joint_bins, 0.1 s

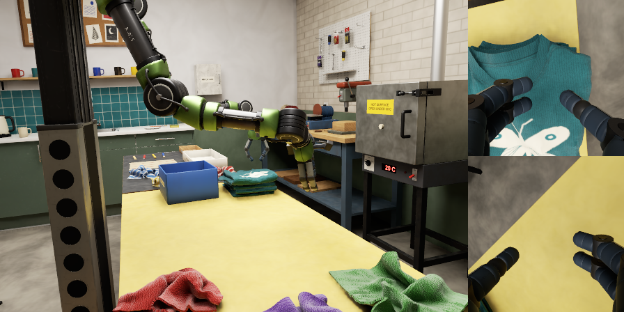R joints 17 17 65 63 -71 80, 640 -247 964, 31 25 -92, -40 -84 -36, 56, tips 0 -37 146, 12 36 147, -12 36 147. L joints 17 14 72 17 -53 151, 588 350 934, -6 1 -100, 99 -11 -7, 28, tips 0 23 146, 12 -22 147, -12 -22 146. Torso joints 836. Base. Camera 270 -1244 1227, 13 98 -17, 99 -14 -4

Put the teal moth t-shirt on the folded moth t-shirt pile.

128 128 128 128 128 128 113 128 128 128 128 128 128 128 128 128 129 125 136 129 123 126 57 128 128 128 128 128 128 128 128 128 128 128 128 128
